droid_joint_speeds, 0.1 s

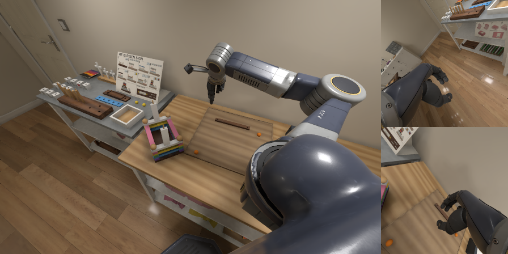R joints 73 97 -81 94 67 -84 60, 497 -435 275, -8 -1 -100, 76 -64 -6, 32, tips 15 23 124, 23 70 126, 6 70 126, -10 40 66, -22 39 60. L joints 87 55 -50 118 57 -101 12, 386 410 251, 0 0 -100, -99 -17 0, 32, tips 15 -23 124, 23 -70 125, 7 -70 125, -10 -40 66, -22 -39 59. Torso joints 614. Base. Head -34 46. Camera 99 -46 656, 57 -39 -72, -56 -83 0

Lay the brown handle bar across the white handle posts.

[0.28, -0.14, -0.08, -0.36, -0.16, 0.30, -0.22, 0.67, 0.000, 0.000, 0.000, 0.000, 0.000, 0.000, 0.000, 0.000, 0.000, 0.000, 0.000, 0.000, 0.000, 0.000, 0.000, 0.00, 0.01, 0.01, 0.00, 0.01, 0.00, 0.00, 0.66, 0.000, 0.000, 0.000, 0.000, 0.000, 0.000, 0.000, 0.000, 0.000, 0.000, 0.000, 0.000, 0.000, 0.000, 0.000, -0.003, 0.000, 0.000, 0.00, 0.00, 0.00]
